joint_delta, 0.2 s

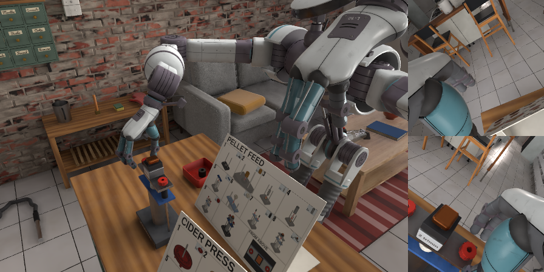R joints 117 35 -90 102 -120 73 -117, 791 -28 250, 1 0 -100, 99 15 1, 55, tips 22 20 153, 34 96 154, 9 95 154. L joints 122 67 -53 92 73 -103 28, 679 524 576, 0 0 -100, -98 -19 0, 119, tips 21 14 152, 30 -130 154, 6 -130 154. Torso joints 478. Base. Camera 989 773 793, -40 -76 -51, -87 48 -3

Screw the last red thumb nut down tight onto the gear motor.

R497506504498516479461501t500500500i500500500m500500500 L500500500501500499501500 B500500500
